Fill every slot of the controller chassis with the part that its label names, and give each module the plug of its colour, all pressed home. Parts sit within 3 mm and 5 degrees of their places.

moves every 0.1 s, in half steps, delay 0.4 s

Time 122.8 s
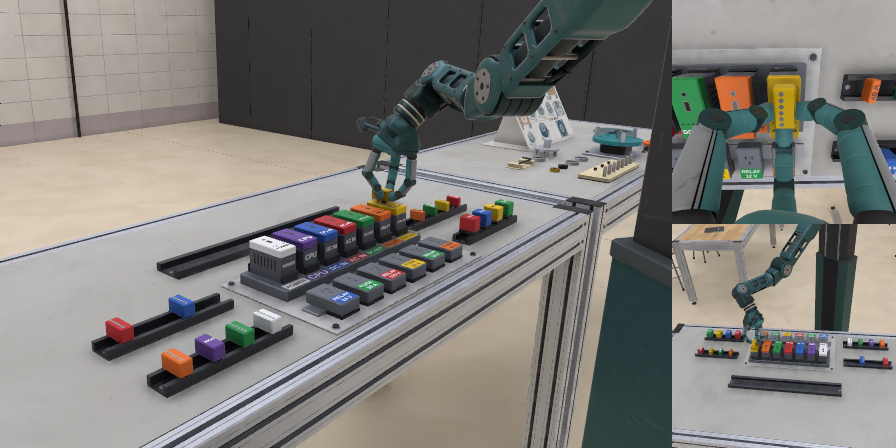C518 R526586563489599511594507534013t500484650i515509651m491505649e565525499

R496534504
hold
R496532504496500498500
hold
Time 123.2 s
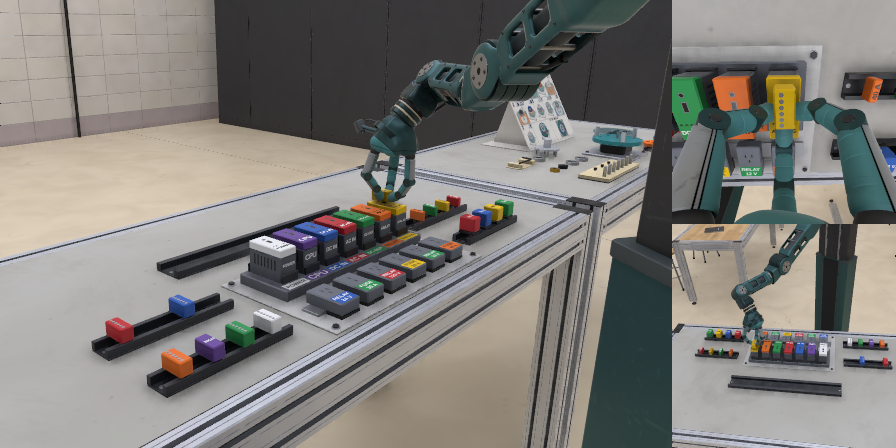C518 R526586563492599509594505533013t500484650i515509650m491505649e564520502

hold
R498516504t500527483i466480472m529483474
R498508502t500510495i486492493m511493493
R498504502t500499500i500500501m500500501
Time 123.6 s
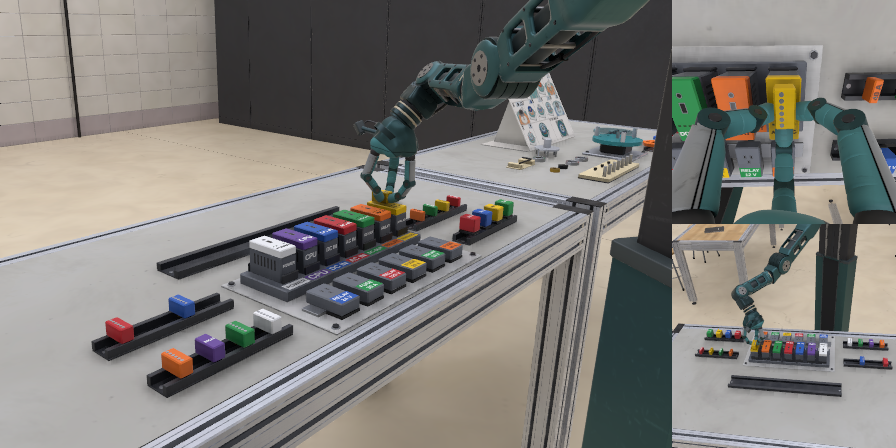C518 R526587563492599508594505534012t500484650i515509650m491505648e563519503

R500502502t500499500m499500500
R500500500t500499500i501500500m499500500
Rt500499499i501501499m499501499
R498498500t500495500i505503499m494504500
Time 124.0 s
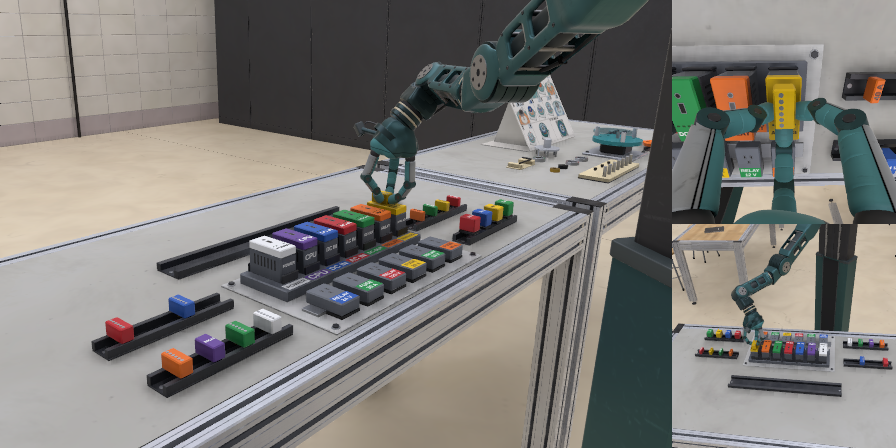C518 R526587563493599508594504534015t500482650i516509651m490506649e564521502

R500496500t500491501i507504500m488507501
R500490500t500491502m489506502
R502486498t500495502i504502501m492504502
R500470496t500499501m496502502
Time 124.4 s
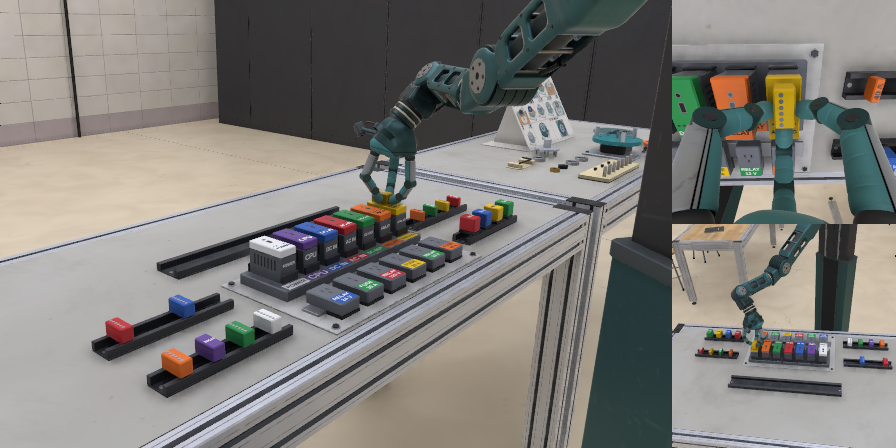C518 R526587563493599507594504534021t500479650i519511651m487507649e564521502

R495460488
R480460463
R465472432t500502500i499499500m502499500
R454486410500500500500t500503499i496498499m505497498
